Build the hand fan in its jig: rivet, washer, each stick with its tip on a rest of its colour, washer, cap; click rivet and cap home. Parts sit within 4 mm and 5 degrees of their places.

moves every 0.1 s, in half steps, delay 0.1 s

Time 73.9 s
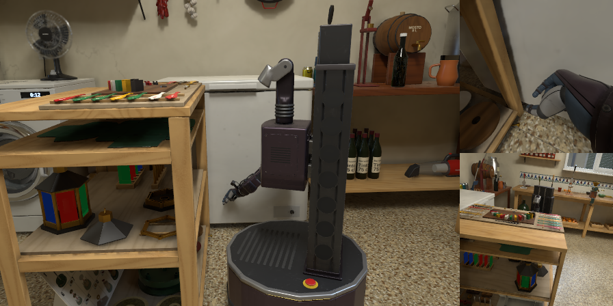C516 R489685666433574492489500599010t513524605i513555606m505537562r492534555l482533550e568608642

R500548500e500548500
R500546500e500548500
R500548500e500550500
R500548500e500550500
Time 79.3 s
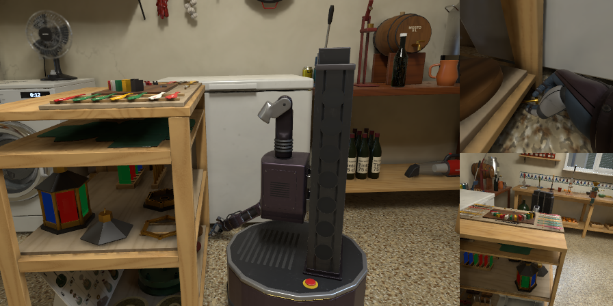C516 R469731663433574492489500599010t513524605i513556606m505537562r492534555l482533550e551661623

R498502502
R498502504500500500500
R496504502
hold
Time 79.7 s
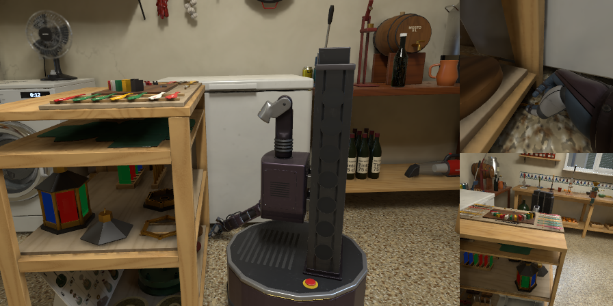C516 R468732663433574492488500599010t513524605i513556606m505537562r492534555l482533550e550661622

R498502502
R498502502
R496504502
R500500500
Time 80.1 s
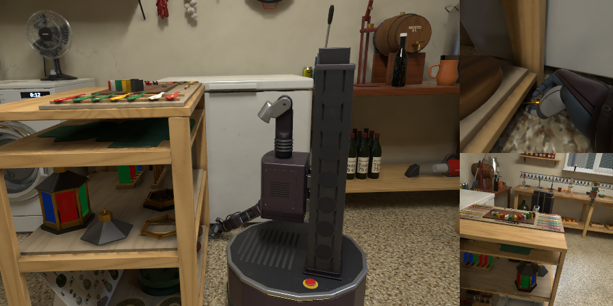C516 R468732664433574492489500599011t513523605i513556606m505537562r492534555l482533550e549661621

R502498498
hold
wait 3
Rt500506500i500494500
hold
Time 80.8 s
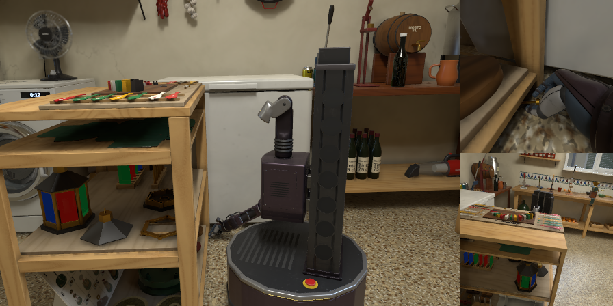C516 R468732664433574492489500599009t513524605i513555606m505537562r492534555l482533550e549661621

Rt500506500i500493500
Rt500505500i501493500
Rt500505500i501494500
Rt500505500i501493499
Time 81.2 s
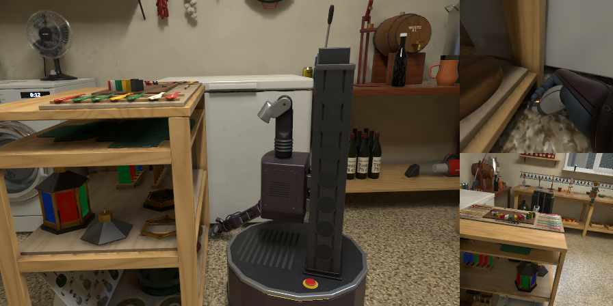C516 R468732664433574492489500599000t513531605i514547606m505537562r492534555l482533550e549661621

Rt499506500
Rt500505498i501494498
Rt501509496i502491497m500500497r500500498l501500498
Ri501491497
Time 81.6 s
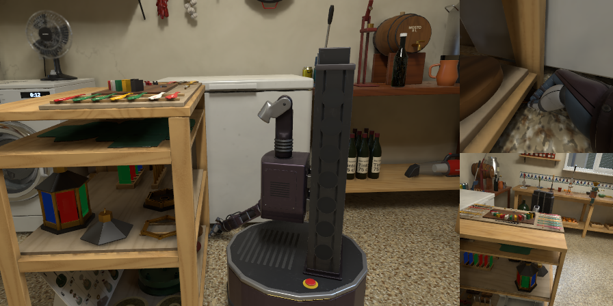C516 R468732664433574492489500599000t513532605i514544606m505537562r492534555l482533550e549661622

Rt501511496i501490496r500500497
Rm500500497l501500498
Ri502490496r500500498
Rm500500497r500500498l500500498
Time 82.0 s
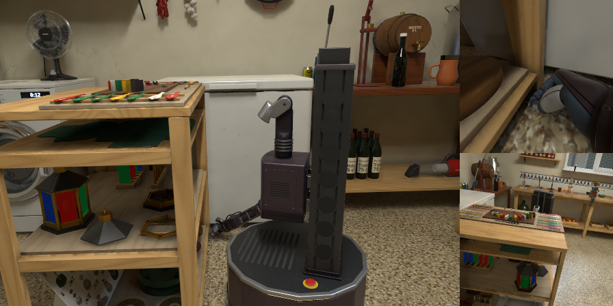C516 R468732664433574492489500599000t513534604i514541605m505537558r492534552l483533547e549661622

Rt500507498m500500497r500500498l500500498
Rr500500498
Ri501493497r500501498l500501499
hold
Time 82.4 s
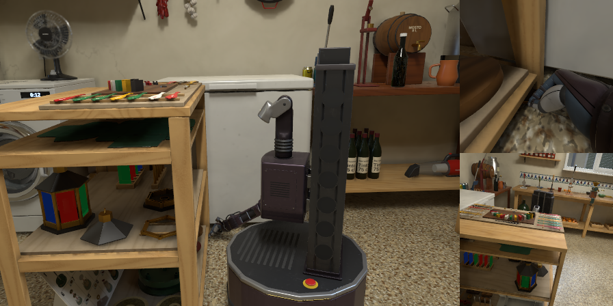C516 R468732664433574492489500599000t513534605i515540604m505537555r492534549l482533545e549661622

hold
R500500500r499501499l500501499
hold
hold
Rt501509497
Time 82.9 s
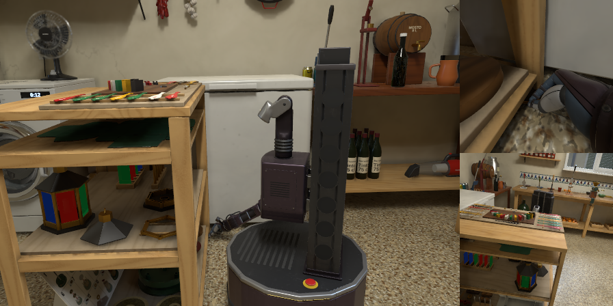C516 R468732664433574492489500599000t513533605i515541605m505537555r491535549l482534544e549661622

R500500500
hold
hold
Rt501508497
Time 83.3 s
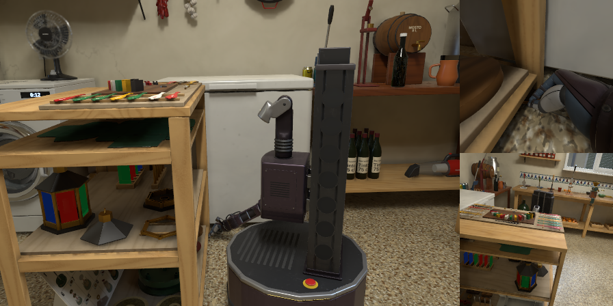C516 R468732664433574492489500599000t513533605i515541605m505537555r491535549l482535544e549661622

hold
Rt500505498i500497499m500500501r500500501l500500501
Rt500497499i499506501m500500504l500500502
R500502498t500491500i499513501m500500505r500499506l501498505
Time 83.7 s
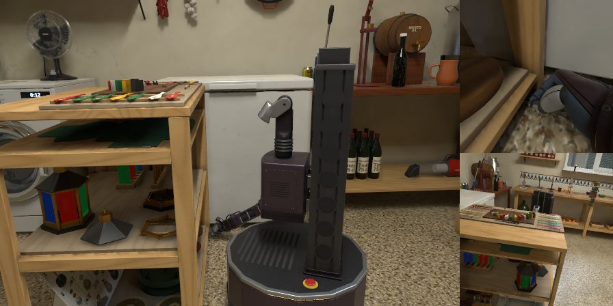C516 R468732664433574492489500599000t513533604i515543605m505537557r491535550l482534545e549661622

Rt499489500i498515501m500500505l500499503
Rt500492500i498513500m500500504
Ri499505500l500500501
Rt500499500i499501500r500500501
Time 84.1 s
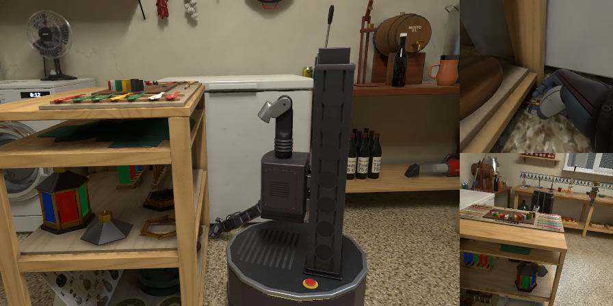C516 R468732663433574492489500599011t512524604i513556605m505537562r491534555l481533548e549661621

Rm500500501
Rt500501500l501500501
hold
hold
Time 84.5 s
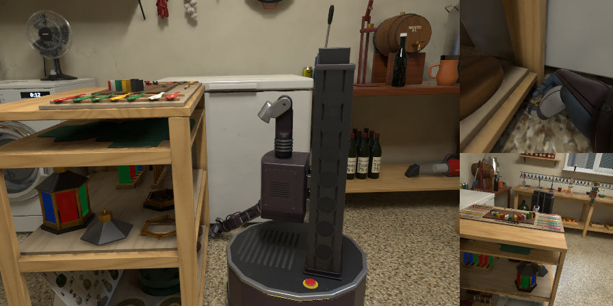C516 R468732663433574492489500599010t512524604i513556606m505537562r491534555l482533549e549661621

hold
hold
hold
R500498500
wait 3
R502498500t500495501i500505500
R502498498
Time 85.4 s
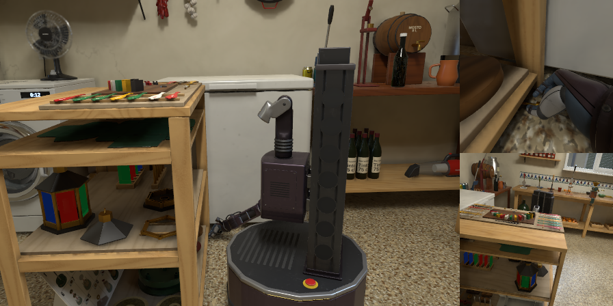C516 R468732663433574492489500599010t512524604i513556606m505537562r491534555l482533550e549661622

R502498496
R500498496t500498500
R500496496
R500496496
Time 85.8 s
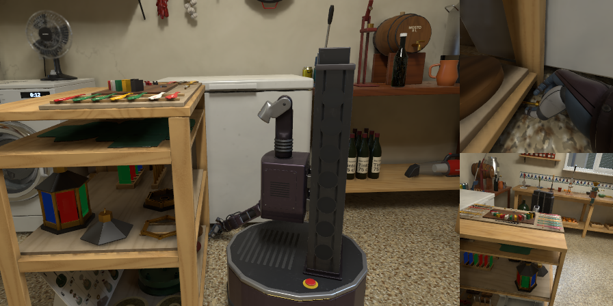C516 R468732663433574492489500599017t512519605i513561606m505537563r491534555l482533550e550661622

R504498498
R510500499
R512502499
R512502499
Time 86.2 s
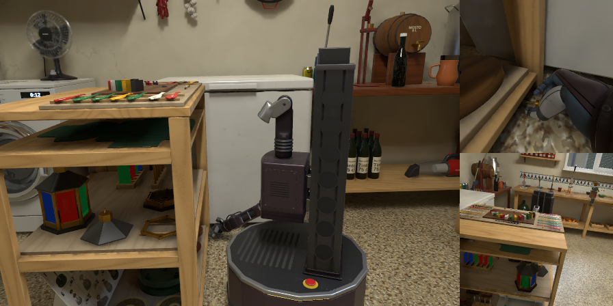C516 R469732662433574492489500599017t512519605i513561606m505537563r491534555l482533550e552661622

R508502500
R504502502
hold
hold
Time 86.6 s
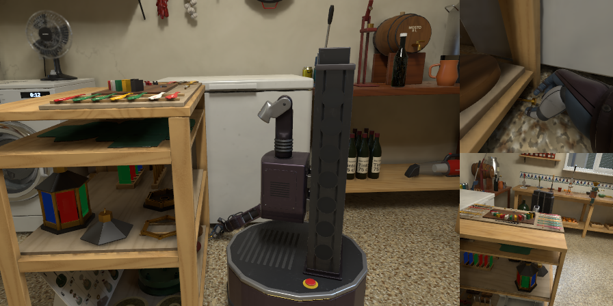C516 R471732663433574492489500599018t513519605i513561606m505537563r491534555l482533550e552661621

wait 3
Rt500506500i500495500
hold
Rt500506500i500495500
Rt499506500i500495500
